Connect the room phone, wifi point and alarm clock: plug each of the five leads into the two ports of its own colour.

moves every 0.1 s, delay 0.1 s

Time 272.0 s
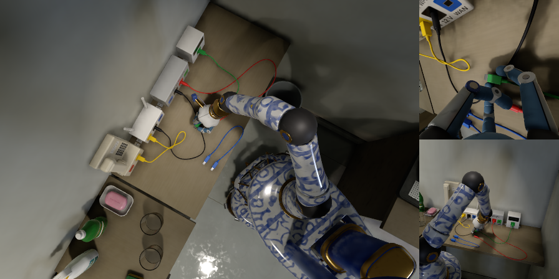C584 R482835301449585484581553526036t500529602i521512648m479512647e554717281

Ri497499499m503499499
hold
hold
hold
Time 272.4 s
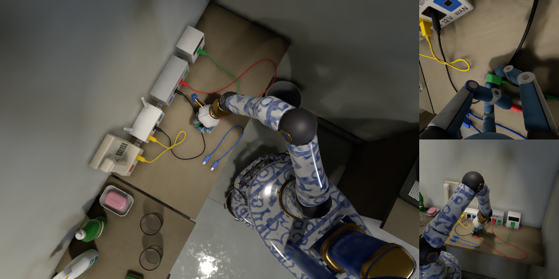C584 R482835301449585484581553526032t500529602i519511647m482511647e554717281

hold
R502497502499496502500
R505495504498491504500
R508497507498486506500
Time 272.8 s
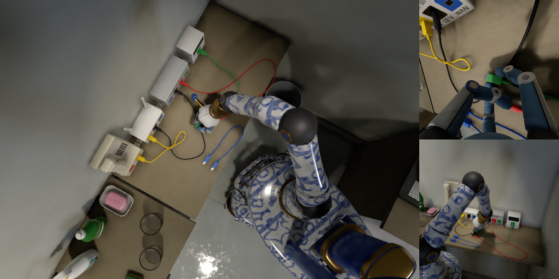C584 R482834301449584482579554528032t500529602i518510647m482511647e555717282

R509500508497483507500
R509502509495481508500
R509502509494482507500
R506501506497489504500
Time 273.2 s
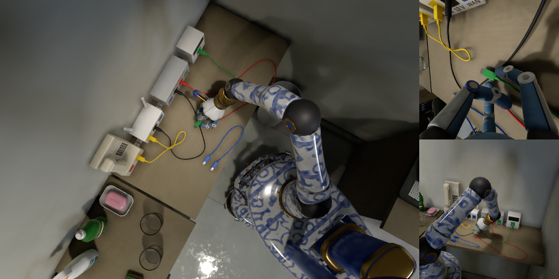C584 R486833304447577465565563543031t500529602i518510647m482511646e559723290

hold
hold
hold
Ri495497500m505497500
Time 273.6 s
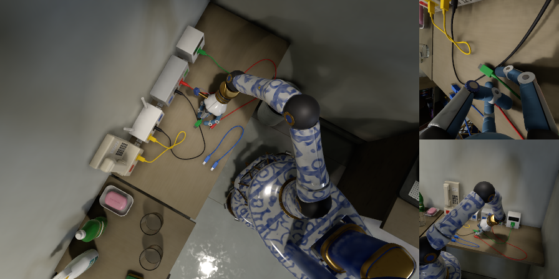C584 R487834305448575458558567547032t500529602i518510647m482511646e559727293

hold
hold
hold
hold
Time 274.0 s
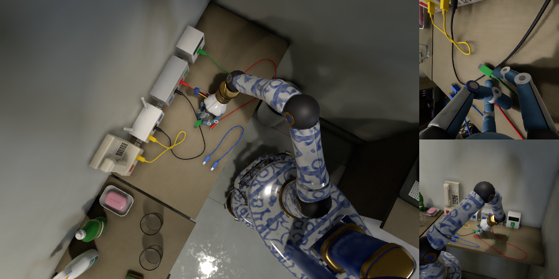C584 R487834305448575458558567547024t500529602i514508647m487508646e559727293

hold
hold
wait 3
R501503501499498500500
R501507502499496500500
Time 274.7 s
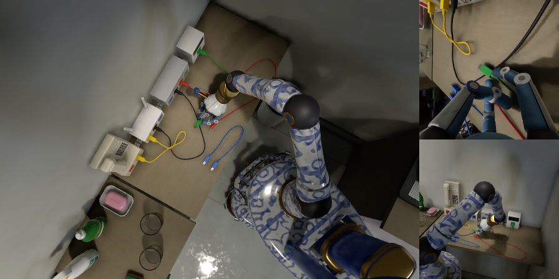C584 R487834305448575458558567547024t500529602i513508647m487508646e559727293

R501507502
R501505500
R500502500
hold
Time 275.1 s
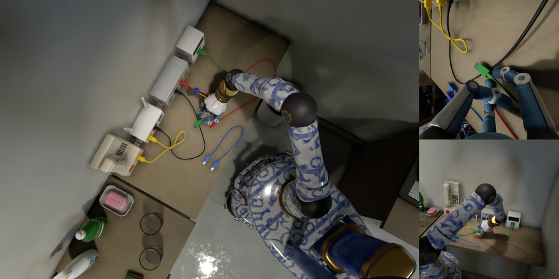C584 R488836306450574456556567548024t500529602i513507646m487507646e559729295

Ri500502501m499501501
Ri500503501m499502501
R499501499i501504502m499503502
R498501498500498500500i501505502m499504502
R498501497500496500500m499505502
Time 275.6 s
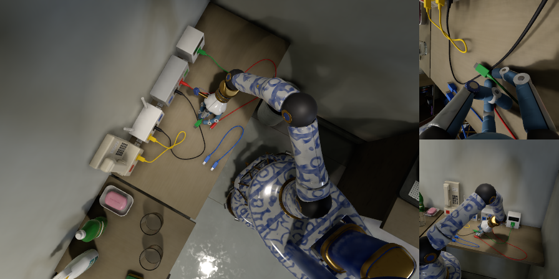C584 R488836306450574456556567549023t500529602i513507647m487507647e559730295

hold
R499502498500499500500
hold
hold
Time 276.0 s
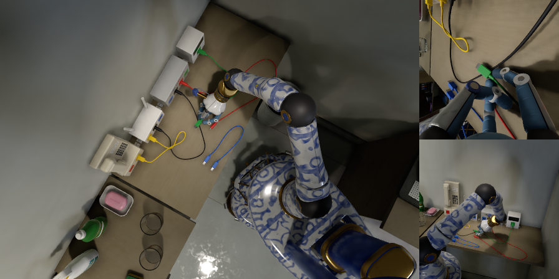C584 R487836305451574454554567551023t500529602i513508647m488508647e558730295

hold
Ri483489491m516489491
Ri482488490m517488490
hold
R500500500i487497493m514497493
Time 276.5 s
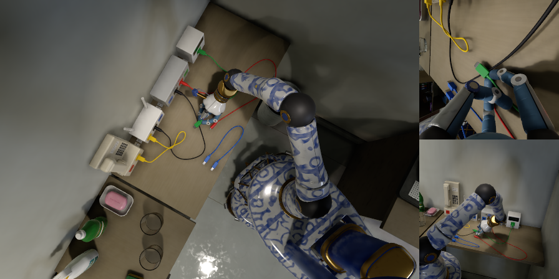C584 R487837305451574454554567551015t500529602i508502645m491502645e558730295

Ri487501493m514501493
hold
hold
Ri486499493
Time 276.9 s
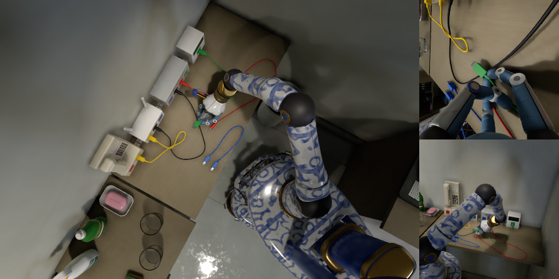C584 R487837305451574454554567551014t500529602i508501644m492501644e558730295

hold
hold
R500488501500501500500
R500477503501504500500
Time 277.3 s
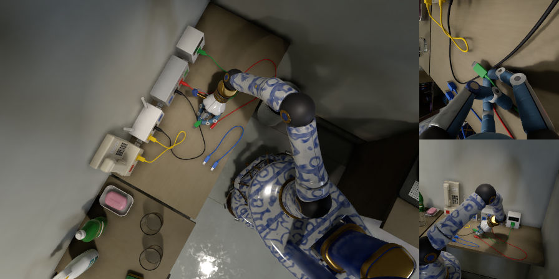C584 R487837305451574454554567551014t500529602i508501644m492501644e558730295

R500473510502513501500e515478487
R500475518504522501500
R502480525505528501500
R503485528505531501500
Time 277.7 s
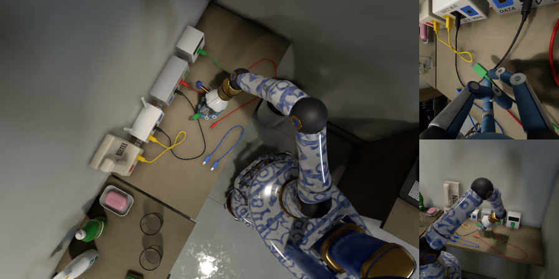C584 R487825311441576471565565539014t500529602i508501644m492501644e563721289

R505491532505532500500
R507496534505532499500
R507499535505531498500
R507501535506531498500
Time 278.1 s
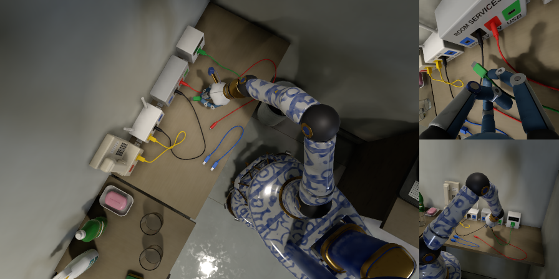C584 R489822326436577506577563509014t500529602i508501644m492501644e568714283

R504504532505529498500
R501507527504525497500
R495510520503519497500
R490510515502514499500
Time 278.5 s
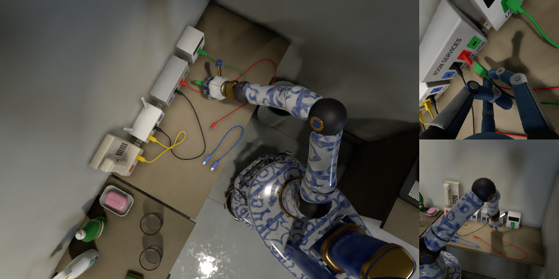C584 R491825340448578534578560481014t500529602i508501644m492501644e574718288

R486513510502511499500
R486514507502509499500
R492509505501506500500
R497503501
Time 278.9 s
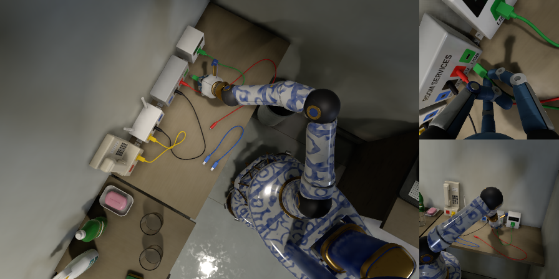C584 R486831344455578543575559470014t500529602i508501644m492501644e574728297

hold
hold
R495500503502500498500
R490500505503501496500
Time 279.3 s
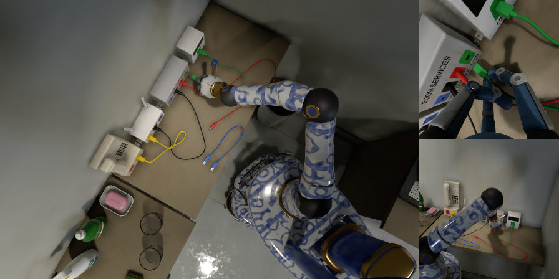C584 R486831345456578544575559470014t500529602i508501644m492501644e573729297

R490500505
R493499504
R495499503
R494499503
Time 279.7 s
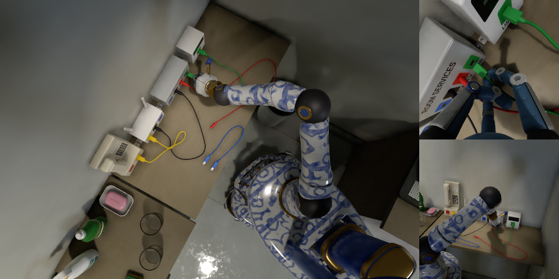C584 R482831347459578546576558471014t500529602i508501644m492501644e568730297

hold
hold
hold
R497499501
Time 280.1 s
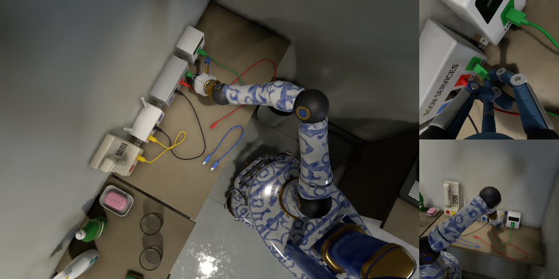C584 R481831347459578546576557471015t500529602i508503644m492503644e567730297

R495499501
R494498502
R494498503
R493498503
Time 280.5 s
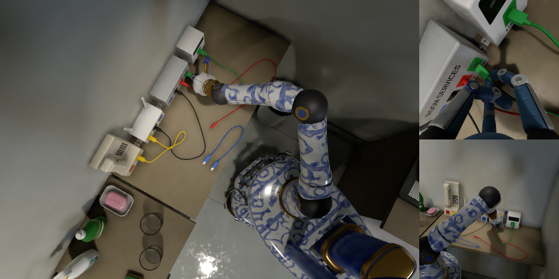C584 R480830347459579546576557470016t500529602i508505645m492505645e566730297

R493499503
R493499502
hold
hold
